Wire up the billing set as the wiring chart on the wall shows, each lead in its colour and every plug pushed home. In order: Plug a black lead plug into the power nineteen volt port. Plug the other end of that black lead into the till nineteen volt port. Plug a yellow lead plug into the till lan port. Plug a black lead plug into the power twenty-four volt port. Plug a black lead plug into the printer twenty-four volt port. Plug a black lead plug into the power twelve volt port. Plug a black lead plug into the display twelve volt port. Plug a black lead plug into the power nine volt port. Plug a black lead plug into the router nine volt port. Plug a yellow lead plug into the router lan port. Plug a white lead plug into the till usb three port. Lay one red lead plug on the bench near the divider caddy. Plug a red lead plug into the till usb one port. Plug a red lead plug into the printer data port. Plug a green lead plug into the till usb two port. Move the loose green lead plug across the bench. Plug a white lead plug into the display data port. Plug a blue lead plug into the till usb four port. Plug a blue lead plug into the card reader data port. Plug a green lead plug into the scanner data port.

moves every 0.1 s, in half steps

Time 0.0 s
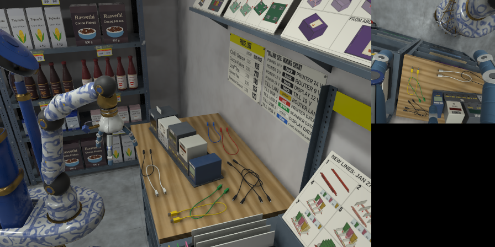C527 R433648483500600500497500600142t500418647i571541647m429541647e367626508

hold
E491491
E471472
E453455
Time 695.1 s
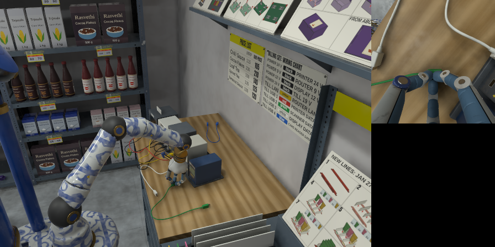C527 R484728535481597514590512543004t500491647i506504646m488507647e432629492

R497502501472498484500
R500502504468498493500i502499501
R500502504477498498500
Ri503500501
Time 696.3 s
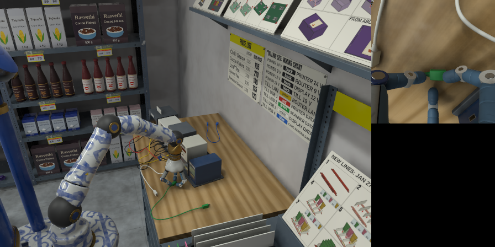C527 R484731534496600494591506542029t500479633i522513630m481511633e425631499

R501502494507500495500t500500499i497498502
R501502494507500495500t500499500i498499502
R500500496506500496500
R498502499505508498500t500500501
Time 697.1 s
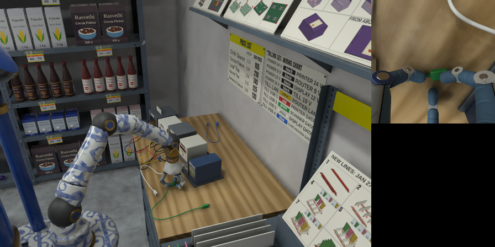C527 R483732533501600502596498529027t500478633i518510632m481511633e423627496

R496502500506518496500i501501502
R496502500506518496500
R496504500506520496500i502501502
R496504503508518497500i502501502
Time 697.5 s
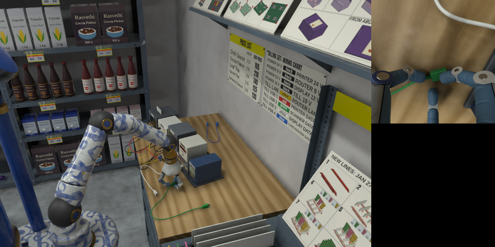C527 R483732533505600506599494515026t500478633i517510632m481511633e421625495

R496504503509516495500
R496504503509518495500i503501503
R496504503511518496500i504502503
R496506503512518495500
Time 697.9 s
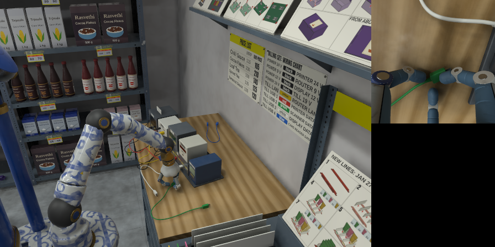C527 R482732534509599513600491501026t500478633i517510632m481511633e419622493

R497506501512516493500i505502503
R496506503514516494500
R498506504513514495500
R499506502508510497500
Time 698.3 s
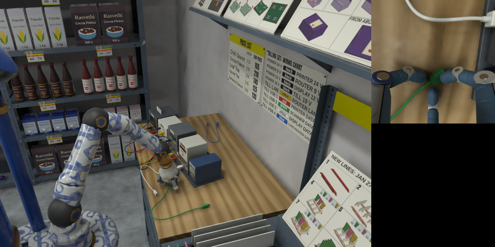C527 R482733534516597521598487489027t500478633i518511632m481511633e417620490

Ri505501503
hold
hold
R499500502506498496500
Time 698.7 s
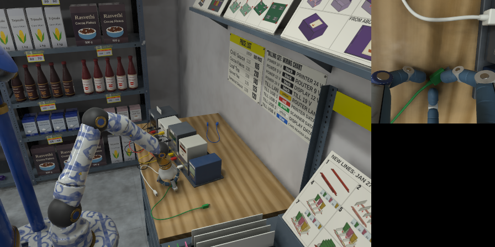C527 R482733534517596523598486486028t500478633i519511632m481511633e417619489

R499498502511496492500
R502498501508496493500
R501498503504496497500i499500500
R501498503i497499499
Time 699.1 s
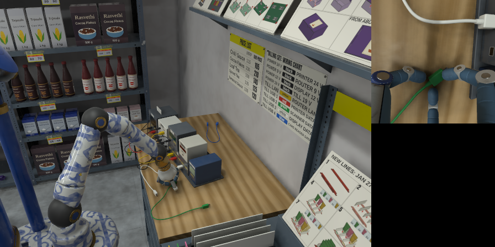C527 R482732534521594528598482487030t500478633i523512635m481511633e418618486

R502498501500498500500i496499498
R500500500
hold
hold
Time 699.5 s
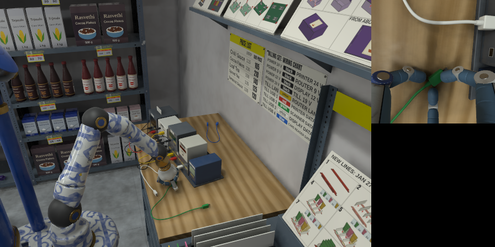C527 R482732535520594528598482488028t500478633i519511633m481511633e418618486

hold
R500500500509500495500t500502500i498499500m503499500
R499500497516500490500t500505500i495497500m505497500
R498500495517500488500
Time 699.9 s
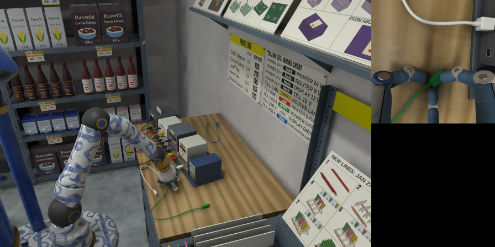C527 R482732535524591534597479487023t500481633i517510633m483510633e420616482

R497504496517500488500t500504500i495497500m505497500
R495510496516500490500t500504500i495497500m505497500
R498504495513500491500t500504500i495497500m504497500
R499508493511498492500t500503501i499500500m499499500
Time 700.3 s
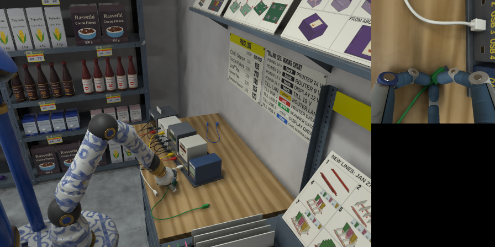C527 R481733534531584543595473484012t500487632i513507634m489508633e432615466

R502504496512498493500t500504501i499500499
R504504497513500491500t500499500i497498498m501498499e574542416
R504502500516500490500t500501499i494496497m505496498
R504500502512500493500t500502498i492495496m507495497
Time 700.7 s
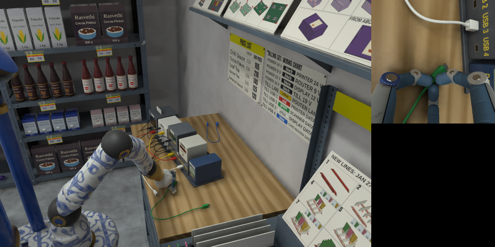C527 R481732533537578551593468482006t500489632i511506632m491506632e446622449

Rt500503498i493496496m506496496
R499502502503498499500
R500502500i498499499m505496497
hold
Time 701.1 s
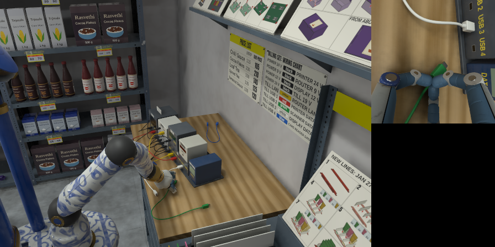C527 R481732534538576553593467481002t500490632i506503630m492505632e448624446

Rt500504498i497499498m506496496
Ri496498498
Rt500507496i494497496m509494493
Rt500508495i492496494m511493491
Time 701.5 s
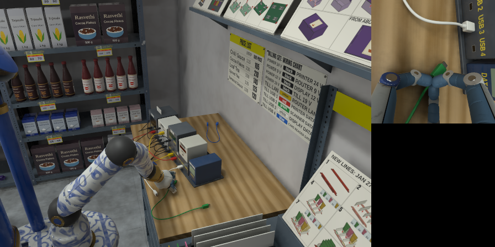C527 R481732534538576553593467481001t500490632i506503630m493506632e448624446

Ri491495494m512492491
Rt500509494i491495493m512491490
hold
hold
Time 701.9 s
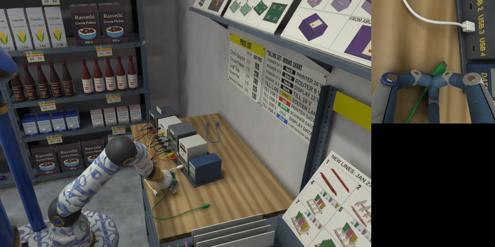C527 R481732534538576553593467481001t500490632i506503630m493506633e448624446

Re498498508
Re484486523
Ri492496494m512492491e471478537
Rt500509494i491496493m512492490e467478540
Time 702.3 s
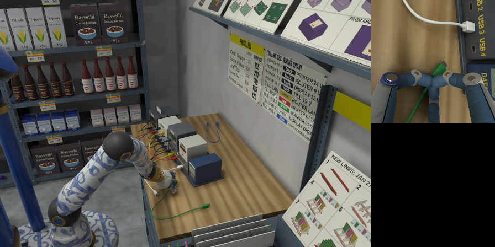C527 R481732534538576554593467481001t500490632i506503630m493506633e445621450

Ri490495493e471482537
Rm513491489e474484536
R500496500497502501500i491496493m512492490
R500486500494502504500i490495492m513491489
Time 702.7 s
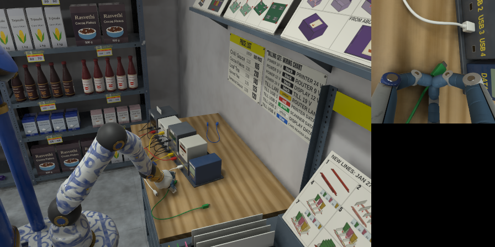C527 R481732534537576553593468481001t500490632i505503630m493506633e439618457

R501474503491502505500t500507496i494497496m510493493
R498466508489502508500
R492466516486506511500t500507495i493496495m510492492
R489464523486510511500t500509494i491495493m512492490
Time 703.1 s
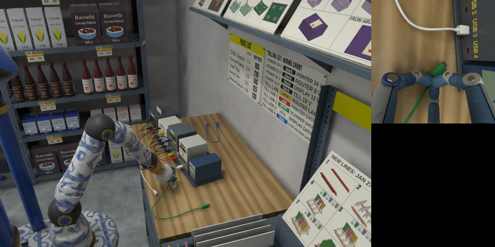C527 R481726535534582546594472481000t500491633i506503631m493506633e427612465

R485460535486514511500t500510493i490495492m514491488e412490571
R483458539485520513500e424500565
R486464533484518510500
R492482516491510505500
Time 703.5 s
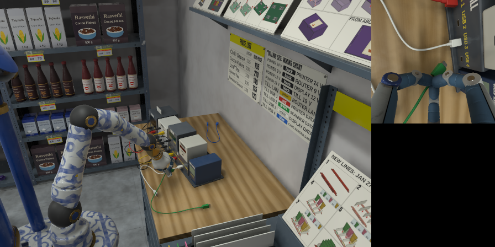C527 R477718543531589533594478473000t500491633i506503631m493506633e411611478

Rt500509494i491495493m512491490
R503500499t500507495i493496495m510492492
hold
hold
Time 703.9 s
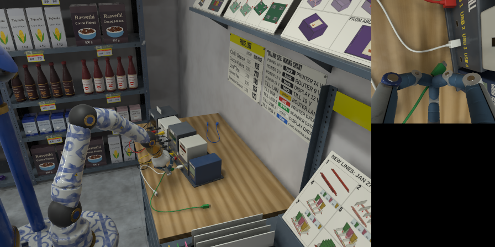C527 R477717543531590532593478472000t500491633i506503631m493506634e410611479

R500498500
Re493510496
Re490516493
Re490520488
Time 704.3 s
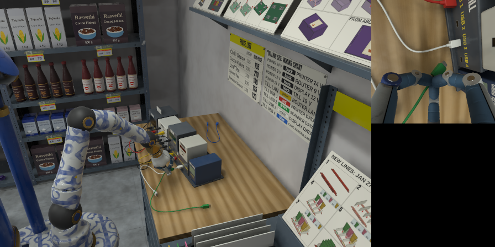C527 R477717543531590532593478472000t500491633i506503631m493506634e409613478

R500498500e491522487
Re489526486
Re489530486
Re490532484
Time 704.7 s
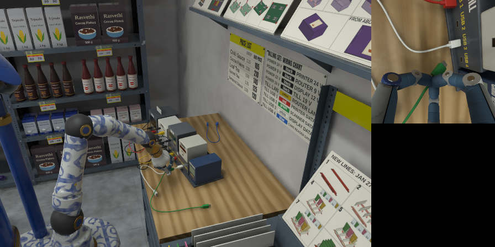C527 R477717543531590532593478472000t500491633i506503631m493506634e407619475

Re490532484
Re492534485
R500498500e492534485
Re493532488
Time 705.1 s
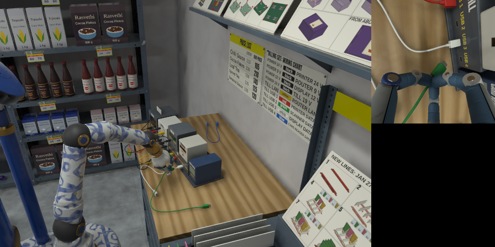C527 R477717543531590532593478472000t500491633i506503631m493506634e405626472

Re494530490
R500500500e495528491
Re497524492
R500500500
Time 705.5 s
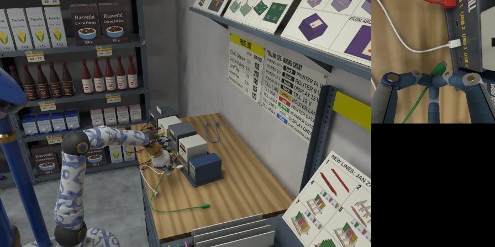C527 R477717543531590532593478472000t500491633i506503631m493506634e404632469

Re499510497
R500502500
hold
hold
hold
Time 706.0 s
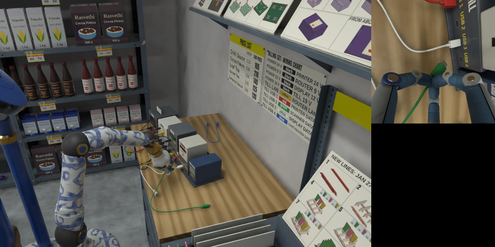C527 R477717543531590532593478472000t500491633i506503631m493506634e403633469

R492502525505512494500
R485504553511524486500
R479504566513528482500t500508494i492496494m511492491
R479506566513528482500t500509494i491495493m512491490
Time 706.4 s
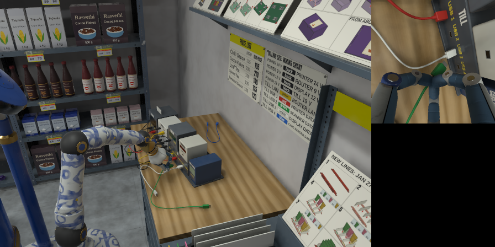C527 R475718552542585532586473458000t500491633i506503631m493506634e400634474

R482506565514526480500t500510493i490495492m513491489
R487510563511524481500i489494492m514490488
R496520554510520485500
R506532543506514487500
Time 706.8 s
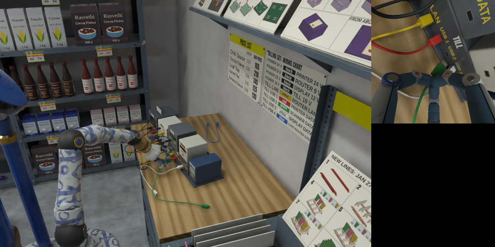C527 R473720565558576530574468441000t500491633i506502631m493506634e392640487

R514534527504508493500
R515530514502502496500
R512518503i491495492m512491489
Rt500508494i492496494m511492491
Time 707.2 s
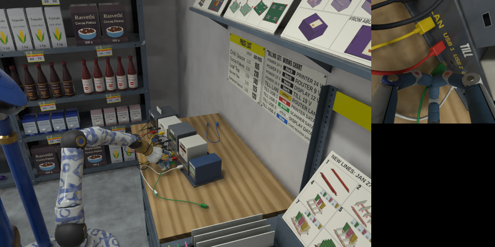C527 R475726569561574529571466438000t500491633i506502631m493506634e391645494

hold
hold
R504500500503508504500t500508495m510493492
R512500499505516507500i493497495
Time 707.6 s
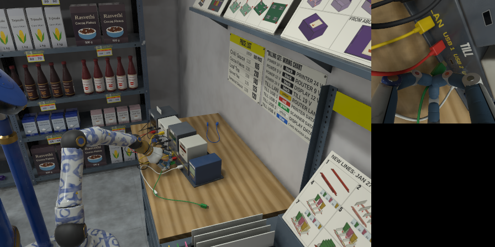C527 R476726569561574528569467436000t500491633i506502631m493506634e391645495

R514500498506518510500t500507495m509493492
R512498497506518510500
R511500501504510506500i494497496m509493493
R507500504
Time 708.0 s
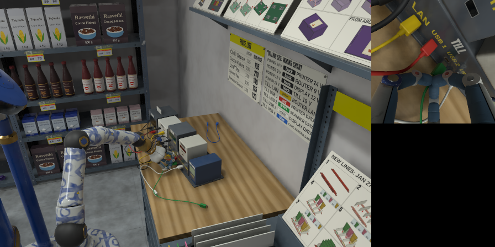C527 R478726569560576525563474427000t500491633i505502632m493506634e393646496

R504500500
Rt500506496
hold
hold
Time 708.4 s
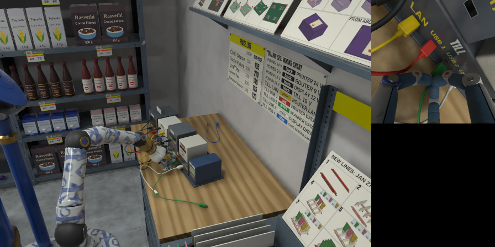C527 R479726569559577525564474427000t500491634i506502632m493506634e394646496

R504498502503502499500
R505498503504502497500
R507500504
R507500504
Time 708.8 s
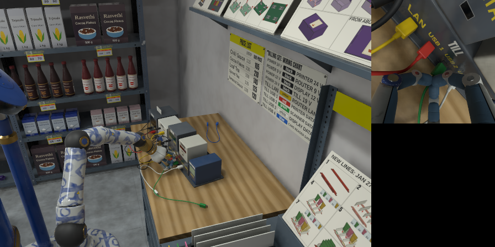C527 R480726569561575525563474426000t500491634i506502632m493505634e393647497

R509500504
R511498505t500508495i493497495m510493492
R510500503t500508494i492496494m511493491
Rt500509494m511492491
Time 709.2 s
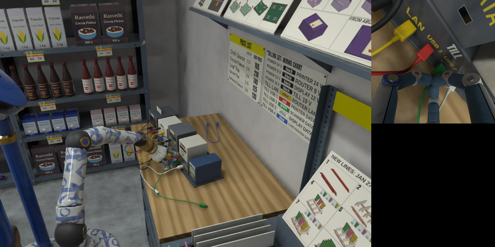C527 R481726570560576525563475426000t500490634i505502632m493505634e394647497

hold
hold
R510500503t500510493i491496492m513492489
R512500503
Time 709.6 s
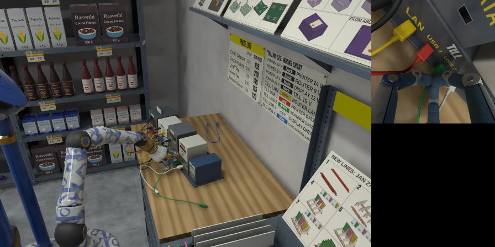C527 R481726570560576525563475426000t500490634i505502632m493505634e394647497

R514500503
R514500503
R515500505
R515502505
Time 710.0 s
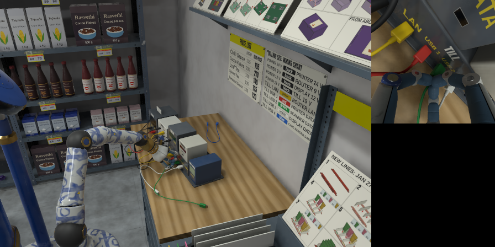C527 R482726571560576525563474426000t500490633i505502631m492505634e395647498

hold
hold
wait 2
R504500500i491496494m513492490
R501500498t500504496i497499497m507495494
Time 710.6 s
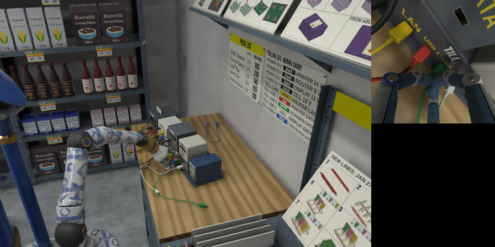C527 R482726570560576525563474426000t500490633i505502631m492505634e395647498

R498500499t500496498i505504500m498500497
R496500498t500492500i510506502m492503499
Rt500492500i509506502m491504499
R498498499
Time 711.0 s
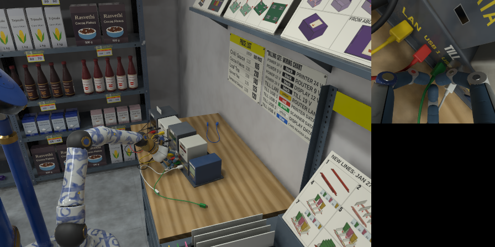C527 R482726570561575525563475426014t500484633i513507632m487507632e395647498

R498494499t500496500m497502500
R496488498
R493476497494500504500
R489464495488500507500
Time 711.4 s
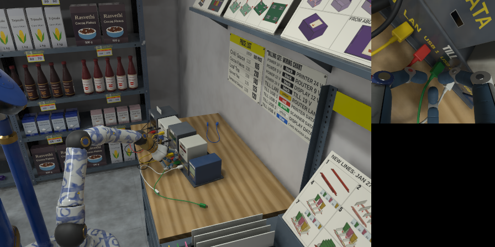C527 R481724570560576525563474427020t500481632i515509633m484509632e395646496

R484456492486500506500t500501500m501500500
R478456489488500507500t500502500
R486470493493500505500
R496490498496500503500
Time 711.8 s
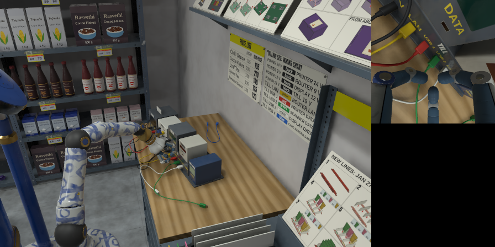C527 R477715568556581518564471429019t500482633i515509633m485509632e395644493

hold
hold
R501484461500504500500t500497500i503502500m497501501
R505468422500508500500m497502501
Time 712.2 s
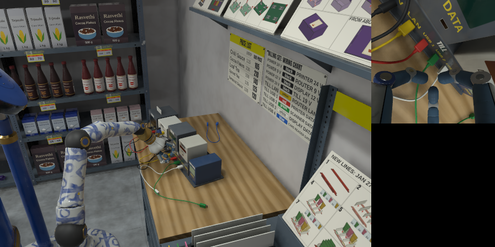C527 R477714565556581516564470429020t500482633i515509633m485509632e395643491

R514470407501512503500t500497500i503502500
R526486406498518504500m498501500
R534496408497520505500
R537498407497522505500
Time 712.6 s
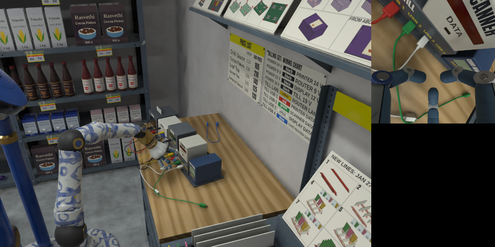C527 R481710547556582511557472423026t500479633i518511633m482511633e395636479

R538500407497522505500
R540502408498524508500
R542502409498524508500
R541504411499522506500
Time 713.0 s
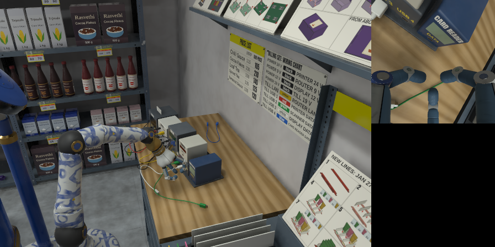C527 R491710524552585500543474413027t500479633i518511633m481511633e398634473

R544510415500522504500
R552518416500524504500
R557524423498524504500
R557528428498522504500
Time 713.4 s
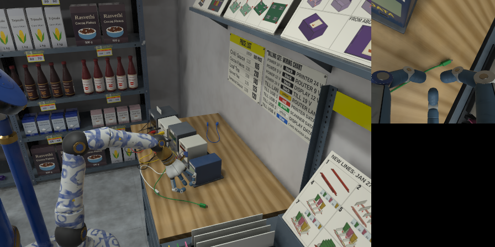C527 R502714505548587491528475407027t500479633i518511633m481511633e403635474

R555530438501520503500
R550530447501518503500
R541524458499516502500
R530518470500512500500
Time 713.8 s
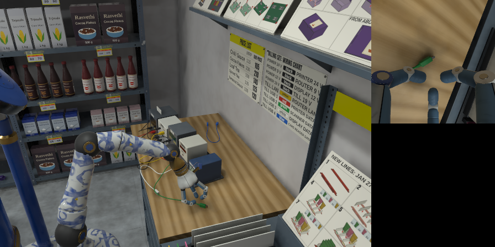C527 R512721492544588485515476404027t500479633i518511633m481511633e411639479

R515508483
hold
R500500500
hold
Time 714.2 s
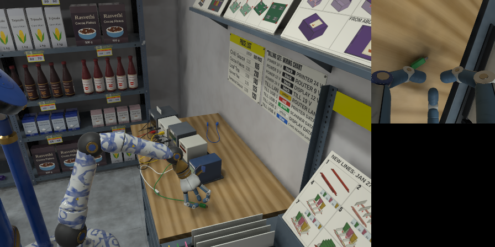C527 R514722490544588484513476404027t500479633i518511633m481511633e413639479

R501502503499500497500
R506508510495504487500
R513516520492506476500
R513516524490506475500
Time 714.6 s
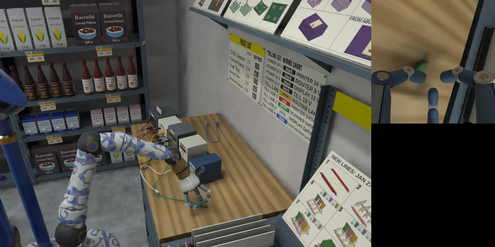C527 R516724492552583480508472404027t500479633i518511633m481511633e411641484

R511514519491506478500
R508510515492506480500
R505508512494504486500
R502504505497500492500
